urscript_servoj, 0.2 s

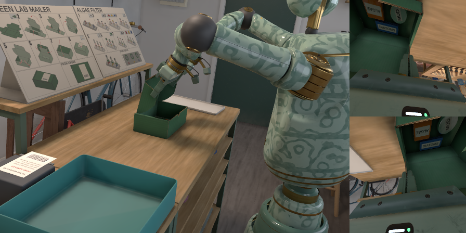R joints 125 25 -118 107 96 -73 104, 561 -98 1000, 50 1 -87, -5 100 -1, 2. L joints 118 28 -110 107 95 -81 108, 559 99 997, 50 -1 -87, 1 100 0, 2. Torso joints 288. Base. Camera 128 1212 1321, 28 -90 -32, -94 -33 11
servoj([2.1762, 0.4377, -2.0676, 1.8663, 1.6787, -1.2675, 1.8110]) # right
rq_move(250) # right
servoj([2.0580, 0.4843, -1.9269, 1.8762, 1.6542, -1.4209, 1.8788]) # left
rq_move(250) # left
set_torso([0.288])
set_base([0.000, 0.000, 0.0000])

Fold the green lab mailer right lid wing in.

servoj([2.1794, 0.4132, -2.1118, 1.9689, 1.4998, -1.2882, 2.0821]) # right
rq_move(255) # right
servoj([2.0589, 0.4628, -1.9754, 1.9721, 1.5067, -1.4543, 2.1286]) # left
rq_move(255) # left
set_base([0.000, 0.000, -0.0003])
